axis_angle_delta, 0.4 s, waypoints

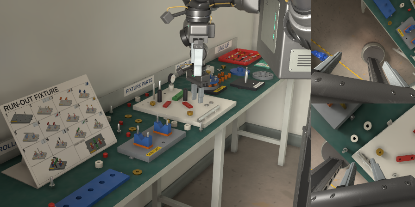R 343 -299 103, 0 0 -100, 52 -86 0, 38. L 400 330 442, 0 0 -100, 0 -100 0, 110. Base. Camera 487 1482 781, 2 -93 -37, -100 -2 0

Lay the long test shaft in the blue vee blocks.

right position: -4.7 -4.4 -3.1; rotation: -0.01 0.00 1.00 25.9
left position: 0.0 0.0 0.0; rotation: 0.90 -0.22 -0.36 0.1
base: 0.0 0.0 0.0
